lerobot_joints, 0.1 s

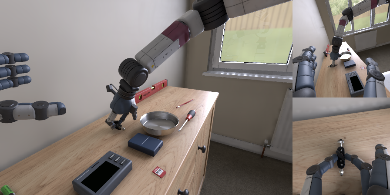R joints 84 25 59 79 59 46 -12, 644 -173 26, 43 -2 -90, -5 -100 0, 14, tips 0 -17 144, 23 90 139, 0 14 146, -23 89 139. L joints 96 34 42 72 32 -73 -59, 549 102 261, -14 -99 -7, -94 15 -29, 126, tips 0 76 145, 23 -74 147, 0 -74 147, -23 -74 147. Torso joints 287. Camera 261 209 326, 50 -79 -34, -85 -53 -2
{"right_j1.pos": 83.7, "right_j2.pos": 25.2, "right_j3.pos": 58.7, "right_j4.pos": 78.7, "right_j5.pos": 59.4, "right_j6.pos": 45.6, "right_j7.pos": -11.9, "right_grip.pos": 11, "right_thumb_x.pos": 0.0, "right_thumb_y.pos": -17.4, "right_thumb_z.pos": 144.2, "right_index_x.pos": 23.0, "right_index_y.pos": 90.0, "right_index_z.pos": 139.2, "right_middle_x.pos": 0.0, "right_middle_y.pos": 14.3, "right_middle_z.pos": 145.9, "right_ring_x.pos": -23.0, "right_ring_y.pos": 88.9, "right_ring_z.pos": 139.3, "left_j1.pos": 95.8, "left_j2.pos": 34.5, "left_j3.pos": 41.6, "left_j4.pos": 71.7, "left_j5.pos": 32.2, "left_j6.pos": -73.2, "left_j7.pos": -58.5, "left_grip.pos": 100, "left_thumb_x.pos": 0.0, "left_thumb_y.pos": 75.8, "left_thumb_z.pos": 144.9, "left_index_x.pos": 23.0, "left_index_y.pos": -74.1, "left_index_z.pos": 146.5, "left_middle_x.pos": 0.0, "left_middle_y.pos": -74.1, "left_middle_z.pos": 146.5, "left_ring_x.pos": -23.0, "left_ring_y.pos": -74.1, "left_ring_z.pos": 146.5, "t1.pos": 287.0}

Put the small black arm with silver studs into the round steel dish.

{"right_j1.pos": 86.9, "right_j2.pos": 26.8, "right_j3.pos": 58.9, "right_j4.pos": 82.3, "right_j5.pos": 60.9, "right_j6.pos": 47.5, "right_j7.pos": -12.1, "right_grip.pos": 0, "right_thumb_x.pos": 0.0, "right_thumb_y.pos": -6.1, "right_thumb_z.pos": 140.0, "right_index_x.pos": 23.0, "right_index_y.pos": 85.9, "right_index_z.pos": 141.8, "right_middle_x.pos": 0.0, "right_middle_y.pos": -4.4, "right_middle_z.pos": 137.7, "right_ring_x.pos": -23.0, "right_ring_y.pos": 82.1, "right_ring_z.pos": 143.3, "left_j1.pos": 95.8, "left_j2.pos": 34.5, "left_j3.pos": 41.6, "left_j4.pos": 71.8, "left_j5.pos": 32.1, "left_j6.pos": -73.2, "left_j7.pos": -58.5, "left_grip.pos": 100, "left_thumb_x.pos": 0.0, "left_thumb_y.pos": 75.8, "left_thumb_z.pos": 144.9, "left_index_x.pos": 23.0, "left_index_y.pos": -74.1, "left_index_z.pos": 146.5, "left_middle_x.pos": 0.0, "left_middle_y.pos": -74.1, "left_middle_z.pos": 146.5, "left_ring_x.pos": -23.0, "left_ring_y.pos": -74.1, "left_ring_z.pos": 146.5, "t1.pos": 287.1}
